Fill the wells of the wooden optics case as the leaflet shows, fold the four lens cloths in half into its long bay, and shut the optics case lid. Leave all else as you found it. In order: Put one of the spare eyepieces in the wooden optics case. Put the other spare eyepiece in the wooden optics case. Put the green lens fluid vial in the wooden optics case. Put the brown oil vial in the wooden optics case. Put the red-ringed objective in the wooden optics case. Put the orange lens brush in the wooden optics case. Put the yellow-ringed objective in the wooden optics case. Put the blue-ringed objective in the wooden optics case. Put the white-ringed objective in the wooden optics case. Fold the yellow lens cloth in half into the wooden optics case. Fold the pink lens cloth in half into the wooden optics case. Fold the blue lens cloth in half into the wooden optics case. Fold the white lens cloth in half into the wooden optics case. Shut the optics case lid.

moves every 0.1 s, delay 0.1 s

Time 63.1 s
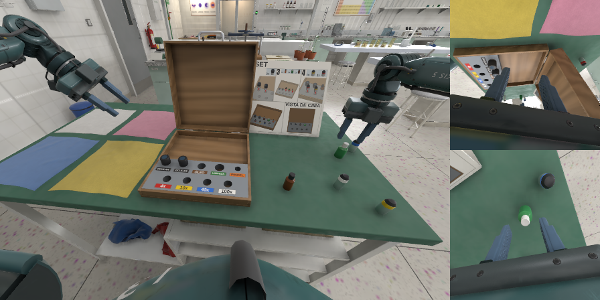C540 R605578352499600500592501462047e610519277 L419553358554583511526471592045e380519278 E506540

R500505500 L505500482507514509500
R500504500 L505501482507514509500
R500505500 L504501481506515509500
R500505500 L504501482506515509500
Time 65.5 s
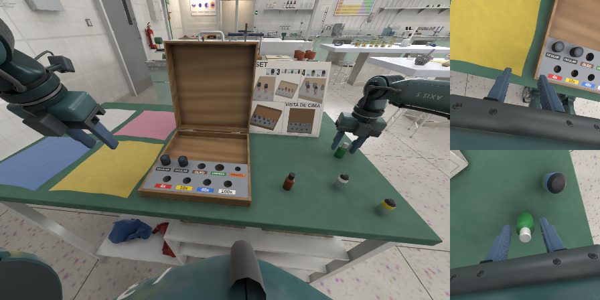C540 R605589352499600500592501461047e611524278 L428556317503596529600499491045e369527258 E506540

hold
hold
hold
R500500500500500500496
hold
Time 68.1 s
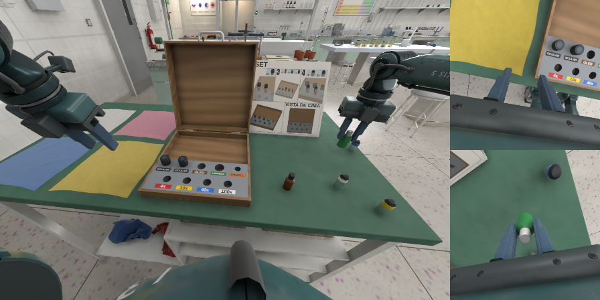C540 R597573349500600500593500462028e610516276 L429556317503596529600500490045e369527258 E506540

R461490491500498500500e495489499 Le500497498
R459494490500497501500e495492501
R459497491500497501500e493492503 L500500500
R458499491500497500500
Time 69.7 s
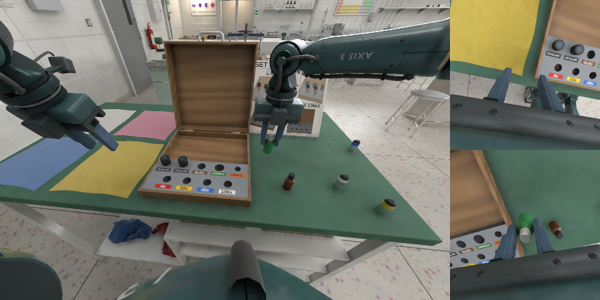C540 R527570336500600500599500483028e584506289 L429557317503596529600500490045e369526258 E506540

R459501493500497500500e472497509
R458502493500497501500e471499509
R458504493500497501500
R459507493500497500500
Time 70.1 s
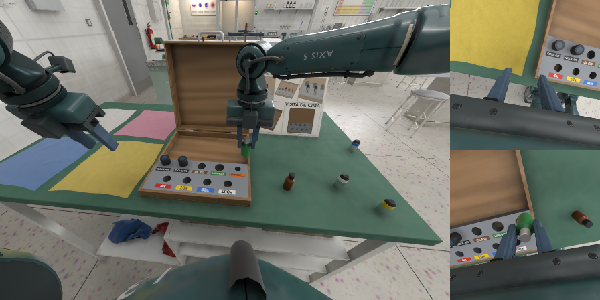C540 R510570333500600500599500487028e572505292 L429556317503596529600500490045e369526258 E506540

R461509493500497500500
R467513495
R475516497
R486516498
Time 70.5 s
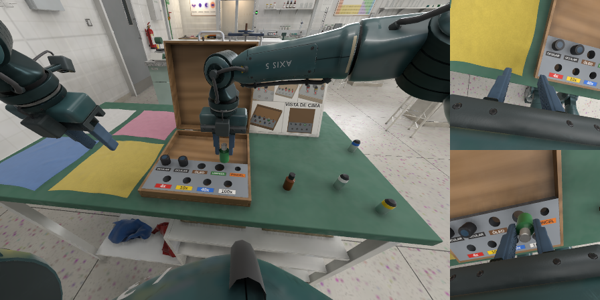C540 R496576331500600500600500490028e561508296 L429556317503596529600500490045e369526258 E506540

R493513499
hold
R499502500
hold
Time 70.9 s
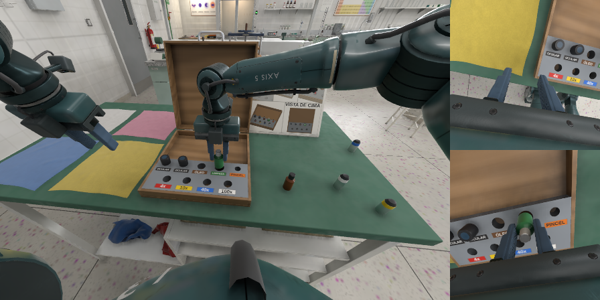C540 R494579331500600500599500490028e559509297 L429556317503596529600500490045e369526258 E506540

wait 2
R501501500
R502502500
R501503500
R500504500
R500504500
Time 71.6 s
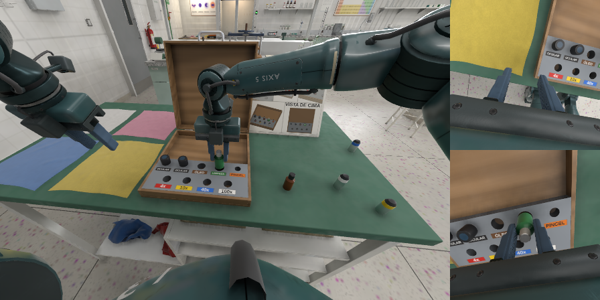C540 R495580331500600500599500490028e559510297 L429556317503596529600500490045e369526258 E506540

R500504500
R500503499
R500504499e499498499
R500504500
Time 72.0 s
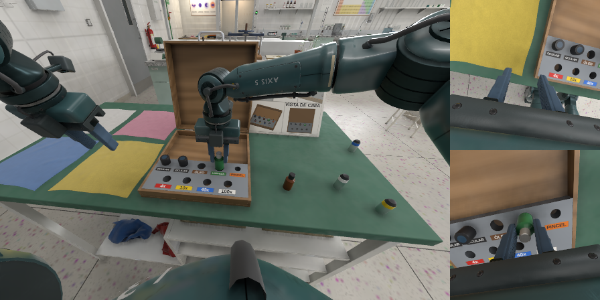C540 R495582330500600500599500490028e559510297 L429556317503596529600500490045e369526258 E506540

R500504500
R500504500
R500505500
R500505500
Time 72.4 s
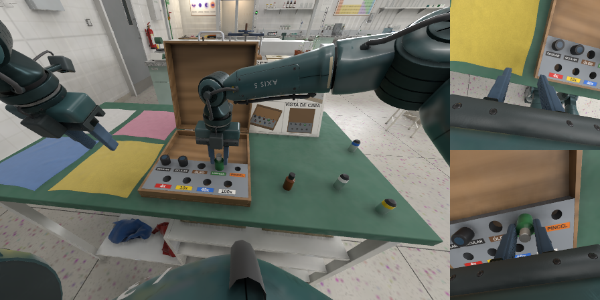C540 R495583331500600500599500490028e559511297 L429556317503596529600500490045e369526258 E506540

R500506500
R500506500
R500506500
R500505500
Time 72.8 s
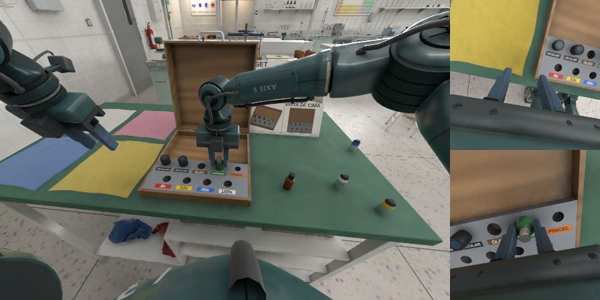C540 R495586331500600500599500490028e559512298 L429556317503596529600500490045e369526258 E506540

R500504500
hold
hold
R500501500500500500516
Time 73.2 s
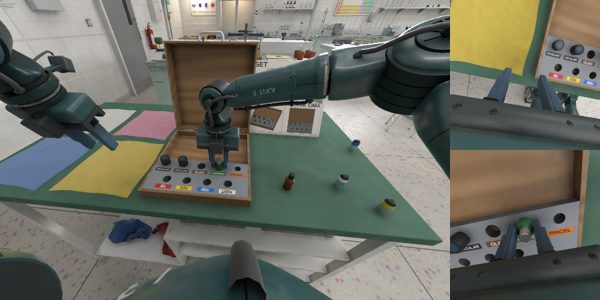C540 R495587331500600500599500490028e559512298 L429556317503596529600500490045e369526258 E506540

hold
hold
hold
hold
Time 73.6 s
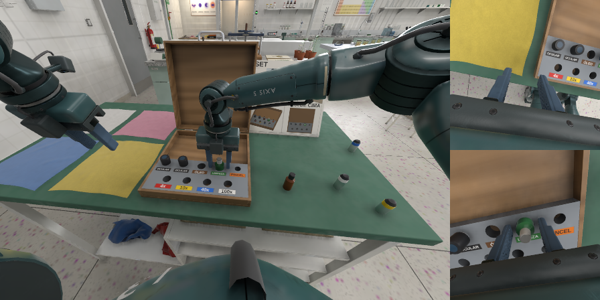C540 R495587331500600500599500490044e559512298 L429556317503596529600500490045e369526258 E506540

hold
R500491500
R500481500
R500468500
R503463499500499500500
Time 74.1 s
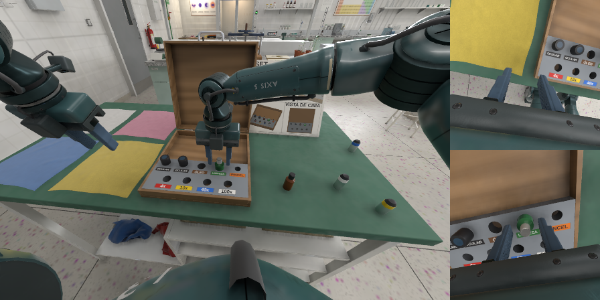C540 R495580330500600500599500490044e559509297 L429556317503596529600500490045e369526258 E506540

R515466497
R529475493500500500500e528483488
R538483490e536485486
R540489489e538490486
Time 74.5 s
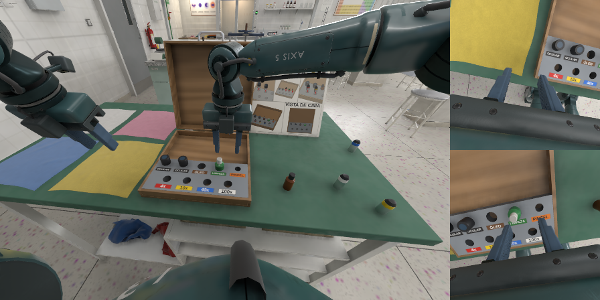C540 R505569328500600501600500491044e570503292 L429556317503596529600499490045e369526258 E506540

R541494489e539495486
R542497489e538497485
R542500489e538499483
R542502489e537502482
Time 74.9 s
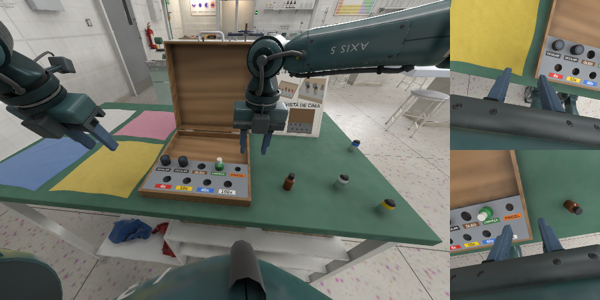C540 R522567323500600501600500491044e586502285 L429557317503596529600499490045e369526258 E506540

R543503489e536504480
R541504489e534505480
R536506490e530507482
R530507492e524507484
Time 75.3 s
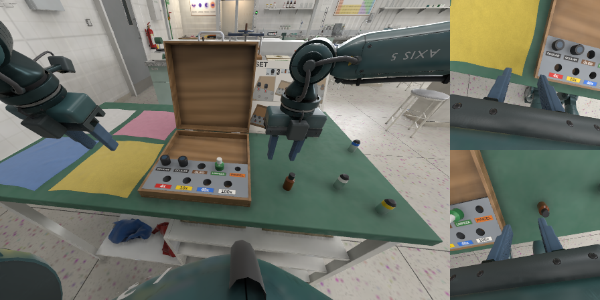C540 R539569319499600501600501491044e600504277 L429557317503596529600499490045e369526258 E506540

R522506495
R515504496
hold
hold
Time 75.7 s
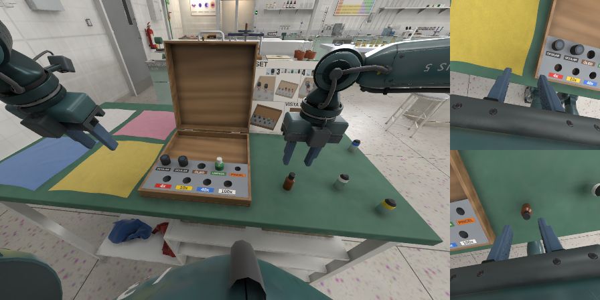C540 R546571317500600500600500491044e606505273 L429556317503596529600499490045e369526258 E506540

hold
hold
hold
R501505500
R501511500
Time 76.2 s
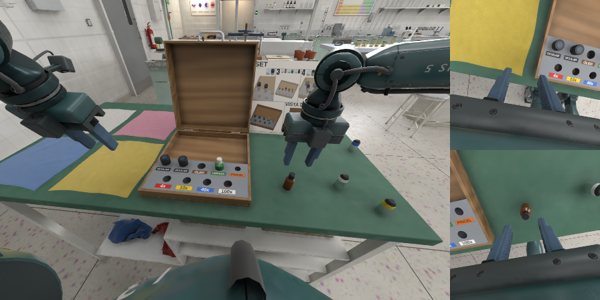C540 R546571317500600500600500491044e606506273 L429556317503596529600500490045e369526258 E506540

R502518500
R501522500
R501525500
R500525500e499507506
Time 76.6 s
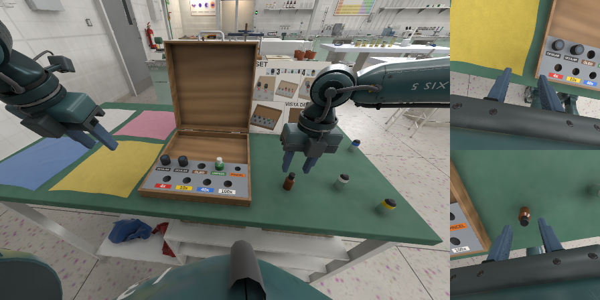C540 R546580317500600500600500491044e606509275 L429556317503596529600500490045e369526258 E506540

R500522500
R500518500
R500514500
R500509500
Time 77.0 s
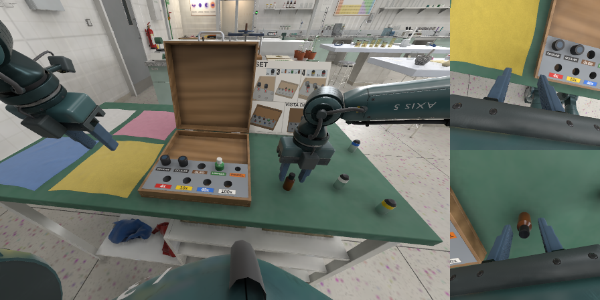C540 R546588317500600500600500490044e606512277 L429556317503596529600500490045e369526258 E506540

R500504500
R500501500
hold
R500500500
R500500500499500500496
hold
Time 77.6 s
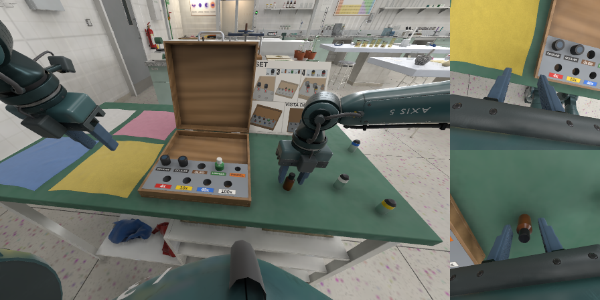C540 R546589317500600500600500490044e606513278 L429556317503596529600500490045e369526258 E506540

R500500500500500500496
R500500500500500500496
hold
R500500500500500500496
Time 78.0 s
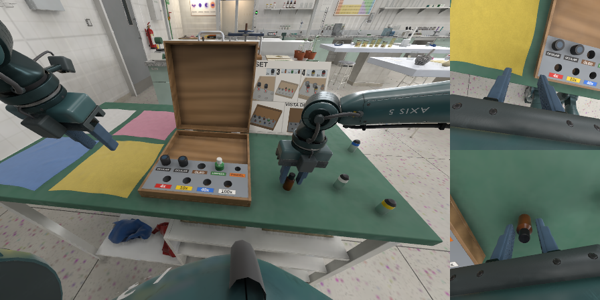C540 R546589317500600500600500490036e606513278 L429556317503596529600500490045e369526258 E506540

hold
R500500500500500500496
hold
R500500500500500500496
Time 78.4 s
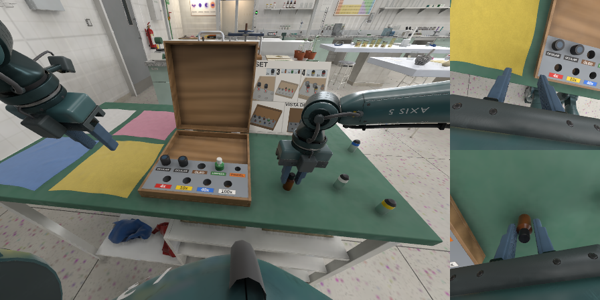C540 R546589317500600500600500490028e606513278 L429556317503596529600500490045e369526258 E506540

hold
R500500500500500500496
hold
R500500500500500500496
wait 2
R500492500
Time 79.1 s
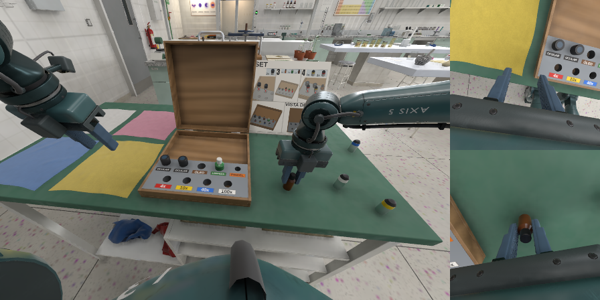C540 R546589317500600500600500490024e606513278 L429556317503596529600500490045e369526258 E506540

R499482500
R497471501501500500500
R494466501e495484495
R484468504e485482502
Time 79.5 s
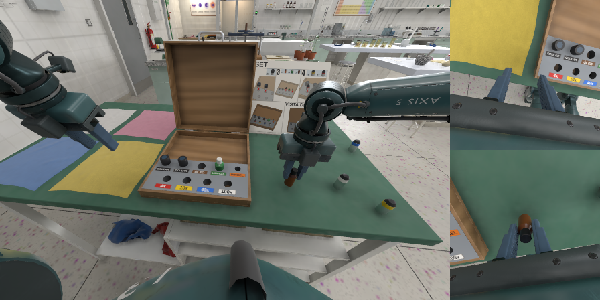C540 R545581317500600501600500490024e605508276 L429556317503596529600500490045e369526258 E506540

R473475507
R465482510
R462487510
R461491510
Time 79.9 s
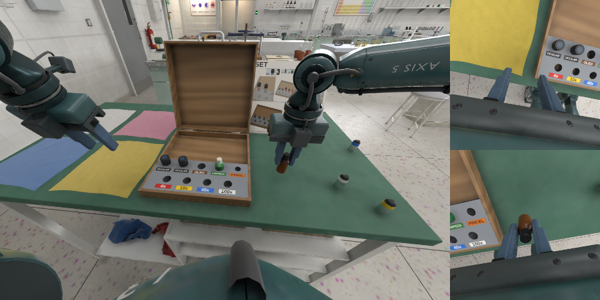C540 R534571320500600500600500491024e594504282 L429557317503596529600500490045e369526258 E506540

R461493510e466494516
R461494510e464495515
R461495511e464497514
R460496511e463500513
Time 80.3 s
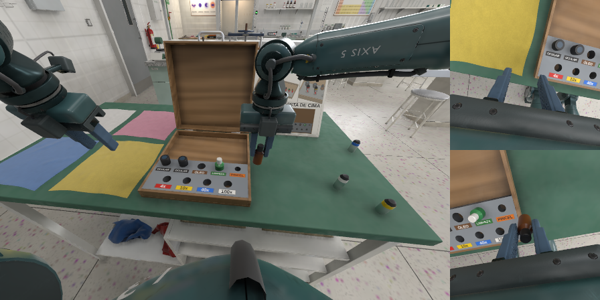C540 R518568324500600500600500490024e580502288 L429557317503596529600500490045e369526258 E506540

R461497510
R460497509
R460498509
R460501508
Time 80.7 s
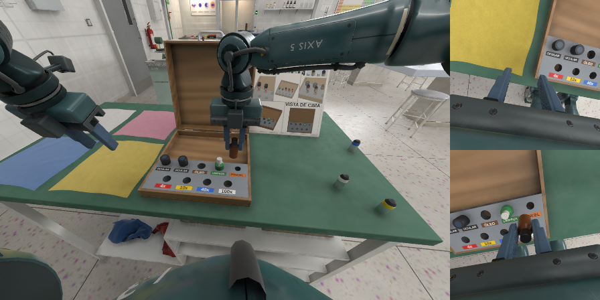C540 R501566329500600500600500491024e564503293 L429556317503596529600500490045e369526258 E506540

R460504506
R462509505e462508504
R466515504
R478521503
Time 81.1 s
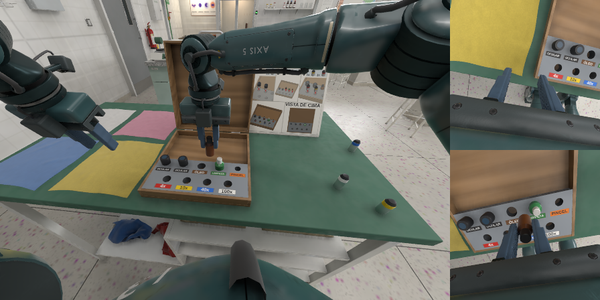C540 R485569331500600500600500490024e548507295 L429556317503596529600500490045e369526258 E506540

R490525501
R498521501
R499515500
R500507500
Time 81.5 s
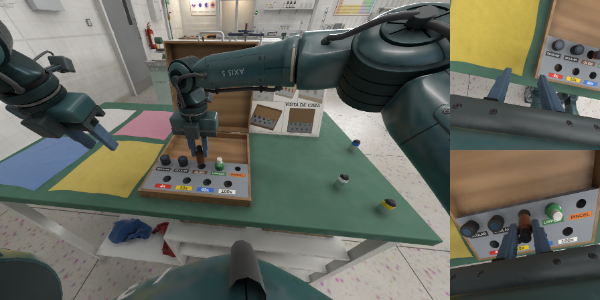C540 R480578332500600500600500490024e545511297 L429556317503596529600500490045e369526258 E506540

R500503500
hold
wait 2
R500501501
R501502501
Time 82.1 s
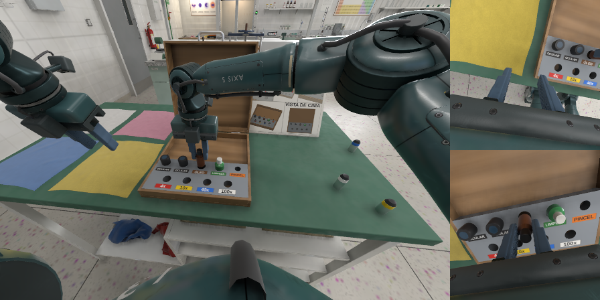C540 R480579332500600500600500490024e545512297 L429556317503596529600500490045e369526258 E506540

R501503501
R500504501
R500504500
R500504500
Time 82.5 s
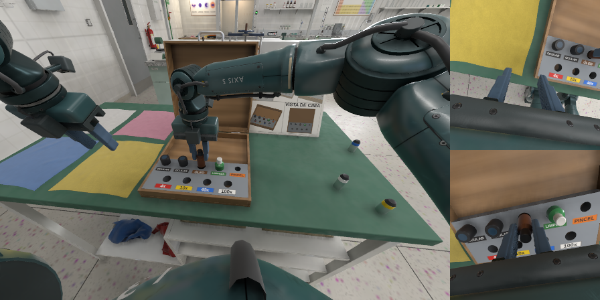C540 R480581332500600500600500490024e545513297 L429556317503596529600500490045e369526258 E506540

R500503500
R500504500
R500504500
R500504500
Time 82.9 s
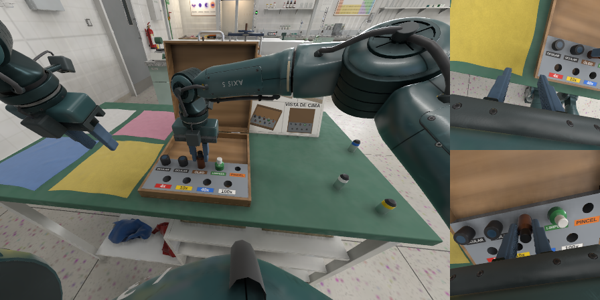C540 R480582332500600500600500490024e545514298 L429556317503596529600500490045e369526258 E506540

R500504500
R500505499
R500506499
R500506500
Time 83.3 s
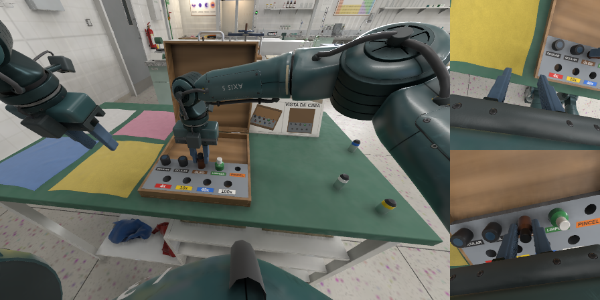C540 R480584332500600500600500490024e545514298 L429556317503596529600500490045e369526258 E506540

R500506500
R500505500
R500504500
R500504500
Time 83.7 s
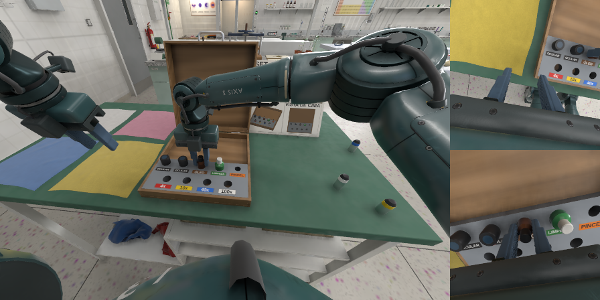C540 R480586332500600500600500490024e545516298 L429556317503596529600500490045e369526258 E506540

hold
hold
hold
R500501500500500500516
hold
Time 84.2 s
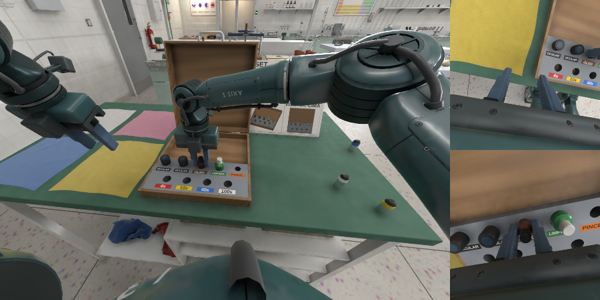C540 R480587332500600500600500490024e545516298 L429556317503596529600500490045e369526258 E506540

hold
hold
hold
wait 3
R500491500500500500496
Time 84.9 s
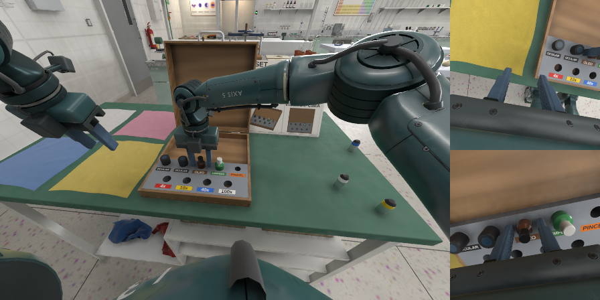C540 R480587332500600500600500490040e545516298 L429556317503596529600500490045e369526258 E506540

R500481500
R501469500
R502462499e502480492
R511462494502500500500
